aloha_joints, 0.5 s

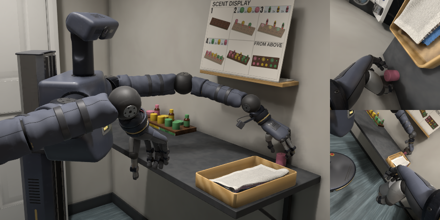R joints 83 105 -63 131 128 -75 -39, 304 -324 973, 0 0 -100, 39 92 0, 62, tips 15 9 125, 21 85 125, 4 85 126, -13 86 122, -27 88 109. L joints 93 27 -104 62 80 -40 -10, 761 183 852, 29 30 -91, -71 70 0, 54, tips 15 -12 124, 24 -81 125, 6 -81 125, -10 -40 66, -21 -39 60. Torso joints 570. Base. Camera 436 -1190 1342, -9 97 -24, 100 9 1
[1.627, 0.479, -1.806, 1.075, 1.391, -0.702, -0.177, 0.56, 0.015, -0.012, 0.124, 0.024, -0.081, 0.125, 0.006, -0.081, 0.125, -0.010, -0.040, 0.066, -0.021, -0.039, 0.060, 1.457, 1.833, -1.105, 2.280, 2.234, -1.310, -0.682, 0.64, 0.015, 0.009, 0.125, 0.021, 0.085, 0.125, 0.004, 0.085, 0.126, -0.013, 0.086, 0.122, -0.027, 0.088, 0.109, 0.570, 0.000, 0.000, 0.000]

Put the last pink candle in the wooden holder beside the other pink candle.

[1.602, 0.474, -1.807, 1.062, 1.377, -0.680, -0.176, 0.56, 0.015, -0.013, 0.124, 0.024, -0.080, 0.125, 0.006, -0.081, 0.125, -0.010, -0.041, 0.066, -0.021, -0.039, 0.060, 1.457, 1.833, -1.105, 2.280, 2.234, -1.310, -0.682, 0.65, 0.015, 0.009, 0.125, 0.021, 0.086, 0.125, 0.004, 0.086, 0.126, -0.013, 0.086, 0.122, -0.027, 0.088, 0.109, 0.570, 0.000, 0.000, 0.000]
